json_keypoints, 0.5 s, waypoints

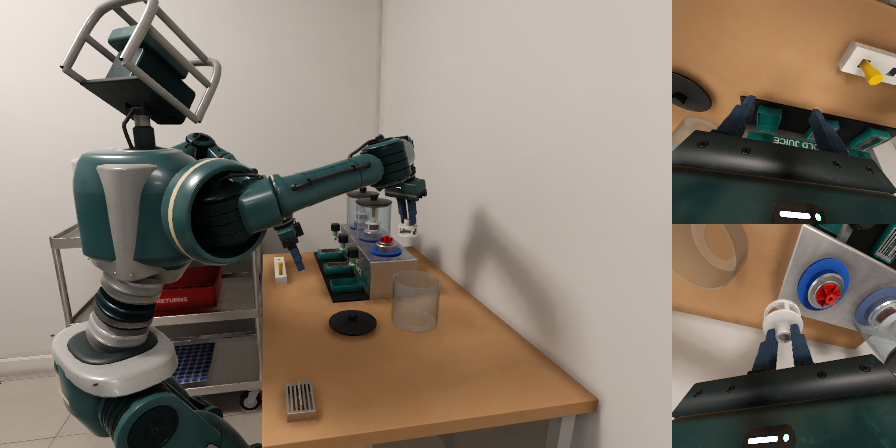R 637 -244 240, 24 -3 -97, 13 99 0, 19. L 454 19 101, 26 -22 -94, 63 78 0, 76. Base. Camera -314 -783 504, 74 63 -25, 65 -76 0
{"right": {"points": [607.7, -239.9, 356.3, 634.2, -263.5, 240.0, 639.2, -224.4, 239.9]}, "left": {"points": [422.5, 44.9, 213.7, 484.0, 56.3, 100.6, 423.4, -18.3, 101.0]}, "base": [0.0, 0.0, 0.000]}

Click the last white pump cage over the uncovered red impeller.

{"right": {"points": [621.7, -163.0, 349.1, 650.2, -179.5, 232.8, 652.0, -150.8, 232.8]}, "left": {"points": [423.3, 45.8, 213.5, 484.6, 55.9, 100.2, 423.5, -18.1, 101.2]}}
